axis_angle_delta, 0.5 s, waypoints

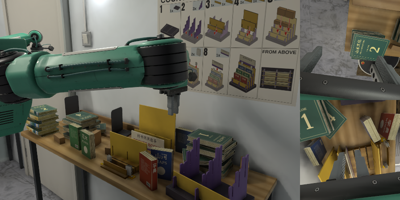R 560 -394 1021, 0 1 -100, -100 -1 0, 20. L 442 490 1096, 1 0 -100, 0 -100 0, 110. Base. Camera -147 -945 1283, 70 67 -24, 69 -73 -1

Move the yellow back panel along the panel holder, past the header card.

right position: 8.4 15.6 1.6; rotation: 0.14 0.06 0.99 2.9
left position: 0.0 0.0 0.0
base: 0.0 0.0 0.0
